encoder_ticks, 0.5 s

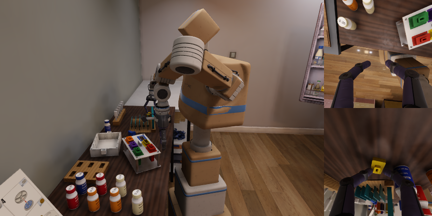R joints 46 77 -110 37 -21 66 -76, 207 -656 27, 23 43 -88, -93 37 -7, 24, tips 0 -20 146, 0 20 147. L joints 126 33 -122 137 -62 13 -87, 278 234 221, -1 0 -100, -9 -100 0, 34, tips 0 26 146, 0 -25 146. Torso joints 608. Base. Camera 438 1014 683, -19 -92 -35, -98 20 -1
2573,2925,797,2469,1809,2794,1178,24,0,-20,146,0,20,147,3483,2425,665,3602,1347,2199,1062,34,0,26,146,0,-25,146,608,0,0,2048

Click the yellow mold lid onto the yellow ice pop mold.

2566,2925,803,2468,1812,2793,1180,13,0,-14,146,0,15,147,3483,2425,665,3602,1347,2199,1062,35,0,25,146,0,-25,146,608,0,0,2048
